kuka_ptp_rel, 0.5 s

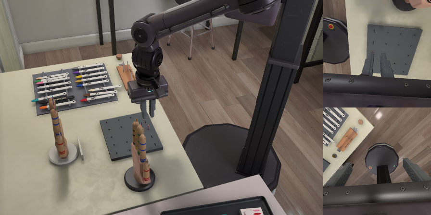R joints 155 -5 -135 97 -28 59 -161, 442 36 1143, 0 0 -100, 0 -100 0, 110. L joints 41 118 -72 120 -57 5 48, 237 512 897, -1 0 -100, 76 65 -1, 13. Torso joints 738. Base. Camera -82 1253 1626, 26 -71 -66, -93 -37 3

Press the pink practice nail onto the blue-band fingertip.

R: PTP_REL {A1 0.08, A2 0.06, A3 0.06, A4 0.12, A5 -0.01, A6 -0.04, A7 0.04}
L: PTP_REL {A1 -2.79, A2 -8.61, A3 -3.62, A4 -0.36, A5 4.83, A6 -8.44, A7 4.63}
